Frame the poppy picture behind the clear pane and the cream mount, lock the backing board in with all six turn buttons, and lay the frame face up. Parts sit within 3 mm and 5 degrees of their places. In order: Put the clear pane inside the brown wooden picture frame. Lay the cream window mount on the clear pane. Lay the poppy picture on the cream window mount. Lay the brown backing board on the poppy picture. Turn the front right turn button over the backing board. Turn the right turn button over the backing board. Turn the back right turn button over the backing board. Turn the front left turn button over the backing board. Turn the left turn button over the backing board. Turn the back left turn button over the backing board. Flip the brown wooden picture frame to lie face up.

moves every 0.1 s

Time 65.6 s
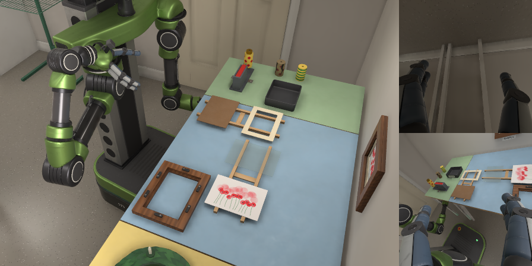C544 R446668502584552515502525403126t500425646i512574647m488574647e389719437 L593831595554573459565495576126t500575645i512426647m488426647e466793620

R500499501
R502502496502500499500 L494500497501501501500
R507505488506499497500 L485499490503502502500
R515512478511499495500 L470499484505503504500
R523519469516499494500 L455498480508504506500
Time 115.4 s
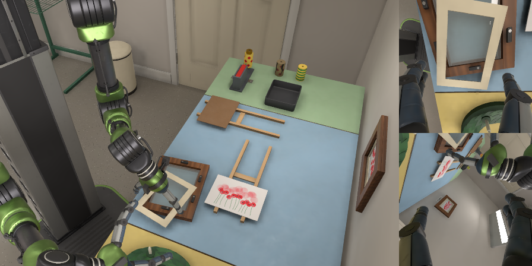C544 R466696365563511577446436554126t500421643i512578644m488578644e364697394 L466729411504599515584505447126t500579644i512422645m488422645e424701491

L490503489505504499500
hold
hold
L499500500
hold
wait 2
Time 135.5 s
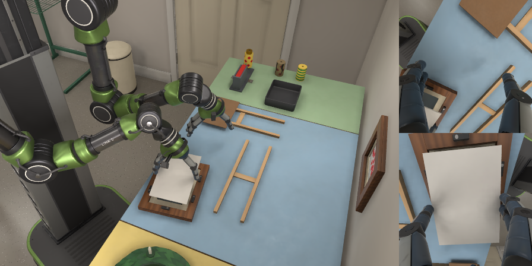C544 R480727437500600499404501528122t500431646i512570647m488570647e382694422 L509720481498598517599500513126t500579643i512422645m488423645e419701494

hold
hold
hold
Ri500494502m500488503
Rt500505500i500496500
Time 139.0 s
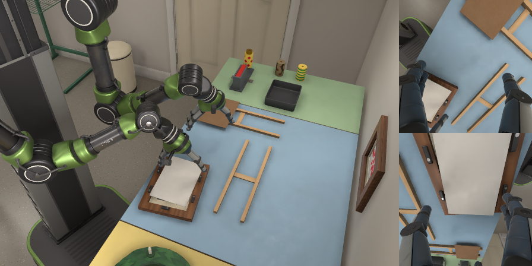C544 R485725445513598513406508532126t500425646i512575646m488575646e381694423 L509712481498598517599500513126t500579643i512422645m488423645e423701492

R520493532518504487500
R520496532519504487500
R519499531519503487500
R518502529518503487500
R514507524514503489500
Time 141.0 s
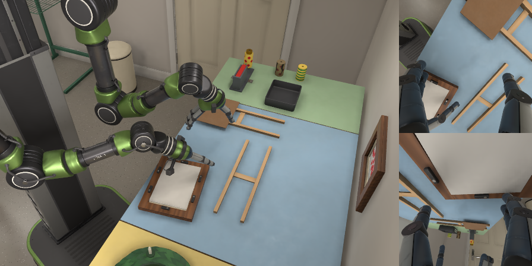C544 R492731454536584541411518542126t500425646i512574646m488574647e373697420 L509711481498598517599500513126t500579643i512422645m488423645e423701492

R495500494
R497498497
R499489500
R501478503
R502470505
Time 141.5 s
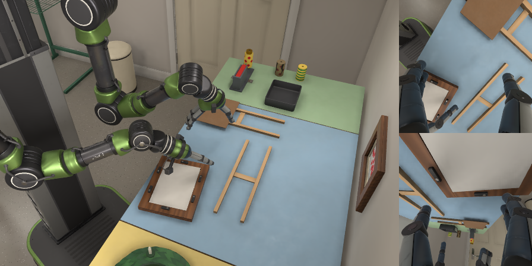C544 R491727454536584541411518542126t500425646i512574646m488574647e372697419 L509711481498598517599500513126t500579643i512422645m488423645e423701492

R502469505
R501478504
R500487502
hold
R499497500
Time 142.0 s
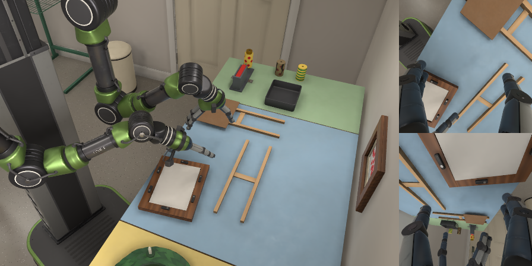C544 R492721455536584541411518542126t500425646i512574646m488574647e374696420 L509711481498598517599500513126t500579643i512422645m488423645e423701492

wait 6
L498499499
hold
hold
hold
R509502498499501500500
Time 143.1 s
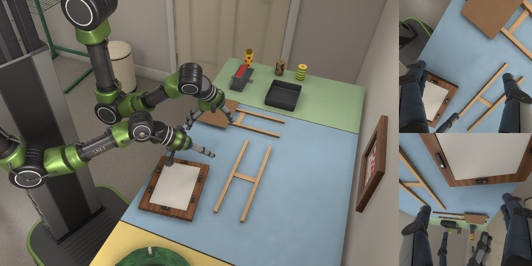C544 R492720455536584541411518542126t500425646i512574646m488574647e374696420 L509711480498598517599500513126t500579643i512422645m488423645e423701492

R521505495498501500500
R536509492497500501500 L499499500
R545512490496500501500
R544515490495500501500
R536517491496500501500
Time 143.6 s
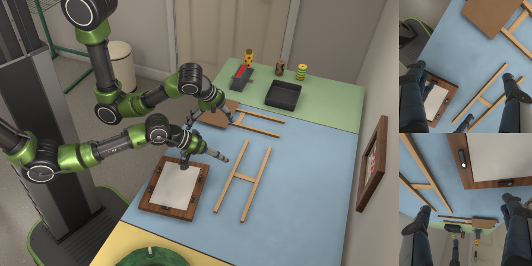C544 R503724452535586538411518542126t500425646i512574646m488574647e386692422 L509711480498598517599500513126t500579643i512422645m488423645e423701492

R522518494
R510518496
R503513496
R500508493
R499502491 L499499500
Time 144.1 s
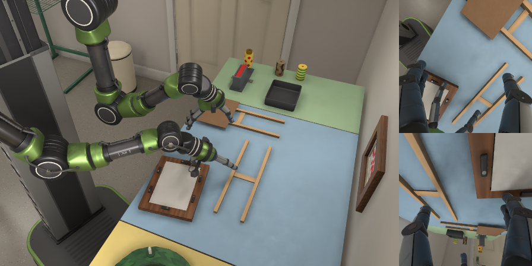C544 R511731450534587535411518541126t500425646i512574646m488574647e391689422 L509711480498598517599500513126t500579643i512422645m488423645e423701492

R499501491
R499500493
R499499496
R499493499
R499485501
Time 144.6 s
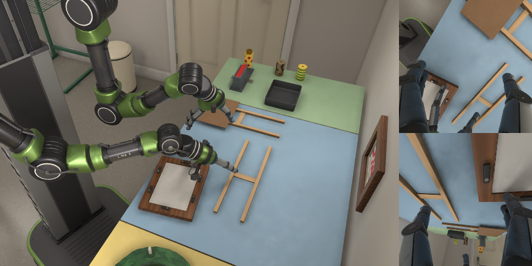C544 R511731447534587535411518541126t500425646i512574646m488574647e391689421 L509711480498598517599500513126t500579643i512422645m488423645e423701492

R499477503
R498473504
R498473503
R498477502
R499484501
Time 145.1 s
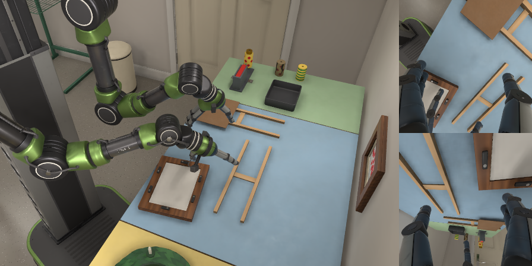C544 R511722448534587535411518541126t500425646i512574646m488574647e392689421 L509711481498598517599500513126t500579643i512422645m488423645e423701492

hold
hold
hold
hold
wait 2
B499502501
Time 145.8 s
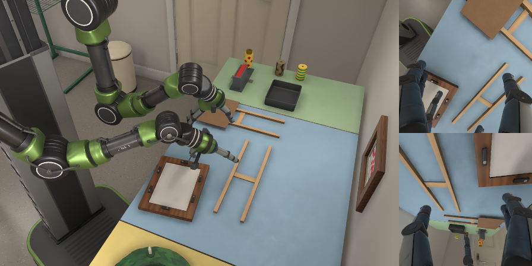C544 R511720448534587535411518541126t500425646i512574646m488574647e392688421 L509711480498598517599500513126t500579643i512422645m488423645e423701492

B497509503
B495518505
B492528508
B488536511
B486544513
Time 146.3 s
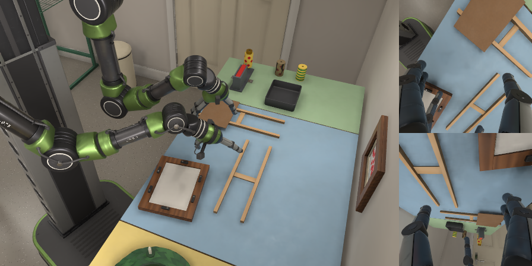C544 R517719461533587536410518539126t500425646i512574646m488574647e399688432 L514711494497598517599500515126t500579643i512422645m488423645e428701504

B484551515
B482556517
B480559518
R499499501 B480561518
B480562518
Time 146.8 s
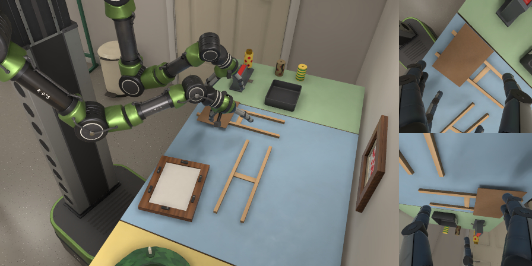C544 R529720495531587538408518534126t500425646i512574646m488574647e414688463 L525711528496598517598500521126t500579643i512422645m488423645e439701536

B480561519
B481559518
B483555517
B484550515
B486543513
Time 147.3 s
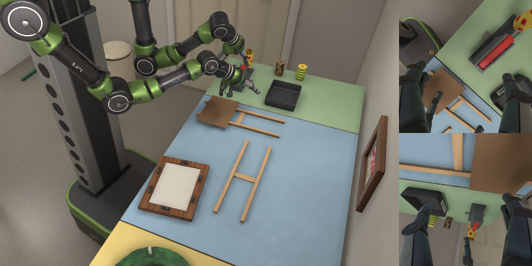C544 R542720539528587540406518527126t500425646i512574646m488574647e428689495 L535711571495599516596500527126t500579643i512422645m488423645e449701569

B489535511
B492527508
B494518505
B497508502
hold
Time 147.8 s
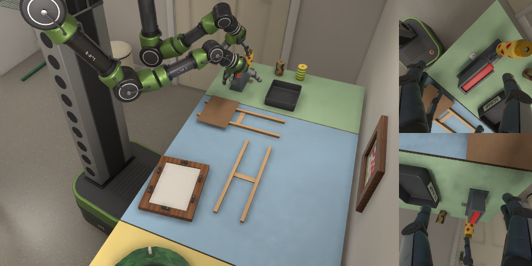C544 R546720556527587541405518525126t500425646i512574646m488574647e434689508 L539711587495599516595500530126t500579643i512422645m488423645e452701583

hold
hold
hold
hold
hold
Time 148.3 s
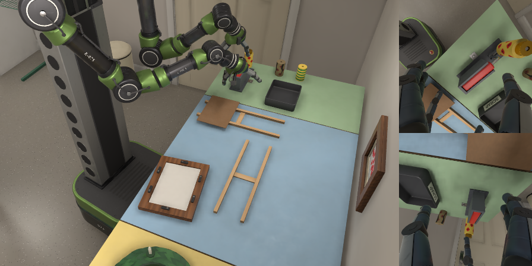C544 R546720555527587541405518525126t500425646i512574646m488574647e434688508 L538711587495598516595500530126t500579643i512422645m488423645e452701583

hold
hold
hold
hold
hold
R502498488500502499500 L496501489500504500500
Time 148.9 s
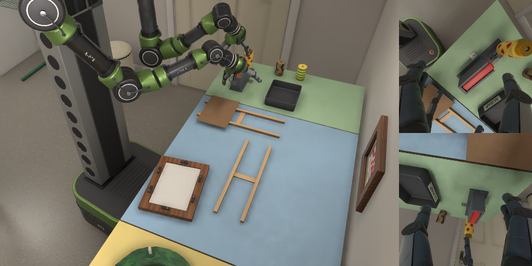C544 R546720555527587541405518525126t500425646i512574646m488574647e434688508 L538711587495598517595500530126t500579643i512422645m488423645e452701583

R505497474501504499500 L492503477500508500500
R509496455501507498500 L488506461500514500500
R511494441502509498500 L485509449499518500500
R511493432502510498500 L482513441499521500500
R509493427502511497500 L481516437499522500500
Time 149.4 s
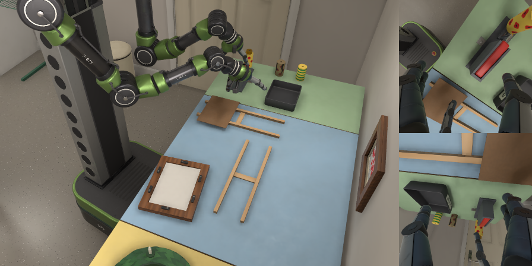C544 R549718538533586540408520534126t500425646i512574646m488574647e432690502 L534714572498598517599500512126t500579643i512422645m488423645e447701585

R506493426502511497500 L480519436499523500500
R503493425501512497500 L481521436499523500500
R501492425501512497500 L481524437499523500500
R498492424501512497500 L481525437499522500500
R495492424501512496500 L482527440499521500500
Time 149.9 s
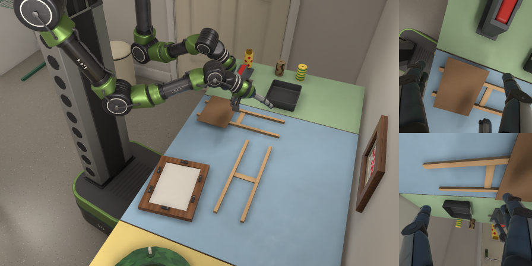C544 R551715508542583536415522548126t500425646i512574646m488574647e428693494 L527722547503598517598500481126t500579643i512422645m488423645e444701589

R492491425501512496500 L483527444499520500500
R489491425501512496500 L486524453499517500500
R486490426500512496500 L489519464500513500500
R482490427500512496500 L493512478499508500500
R480490428500512496500 L495506489
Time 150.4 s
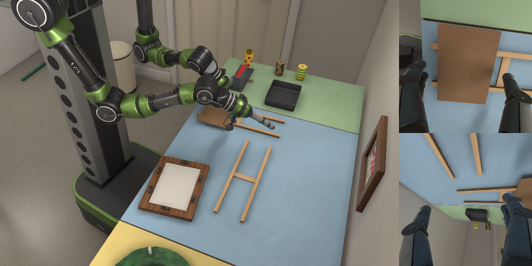C544 R546712478552580529426526562126t500425646i512574646m488574647e422695487 L521731530507598517592500460126t500579643i512422645m488423645e446701589

R477490429500512496500
R474490430500512496500
R471489431499512496500
R468489432499513496500
R465489434499513497500
